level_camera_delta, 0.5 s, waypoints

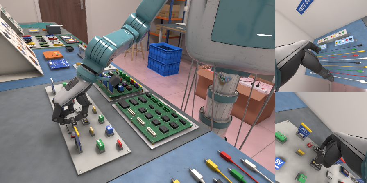R -173 334 419, 0 100 1, -85 1 -53, 2, tips 18 33 106, 18 58 108, 6 44 64. L 304 49 205, 0 100 0, 40 0 92, 96, tips 15 12 123, 21 -106 124, 4 -106 125. Base. Camera 356, 3 47 88, 100 -5 0

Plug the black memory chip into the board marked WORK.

R575475559498498499498t500503498i501496498m500501498 L500500500 B500500500
